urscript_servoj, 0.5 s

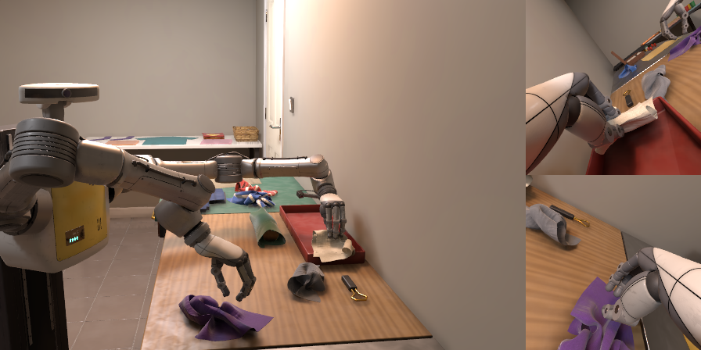R joints 111 57 -106 112 -116 51 -91, 612 -98 74, 8 8 -99, 99 8 8, 22, tips 15 31 135, 25 70 135, 7 70 135, -11 70 131. L joints 63 64 -49 59 142 -64 -71, 762 365 76, 22 -45 -86, -37 78 -50, 0, tips 16 -37 134, 25 -52 135, 9 -54 137, -11 -51 132. Torso joints 553. Base. Camera 990 -1066 571, -30 93 -21, 95 31 1
servoj([1.9364, 0.9924, -1.8463, 1.9480, -2.0209, 0.8922, -1.5845]) # right
rq_move(201) # right
set_thumb([0.015, 0.031, 0.135]) # right
set_index([0.025, 0.070, 0.135]) # right
set_middle([0.007, 0.070, 0.135]) # right
set_ring([-0.011, 0.070, 0.131]) # right
servoj([1.1066, 1.1199, -0.8586, 1.0279, 2.4817, -1.1157, -1.2373]) # left
rq_move(255) # left
set_thumb([0.016, -0.037, 0.134]) # left
set_index([0.025, -0.052, 0.135]) # left
set_middle([0.009, -0.054, 0.137]) # left
set_ring([-0.011, -0.051, 0.132]) # left
set_torso([0.553])
set_base([0.000, 0.000, 0.0000])

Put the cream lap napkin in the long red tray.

rq_move(200) # right
servoj([1.0883, 1.1239, -0.8448, 1.0124, 2.4845, -1.1356, -1.2576]) # left
set_thumb([0.020, -0.069, 0.121]) # left
set_index([0.020, -0.035, 0.127]) # left
set_middle([0.005, -0.042, 0.130]) # left
set_base([0.000, 0.000, -0.0004])
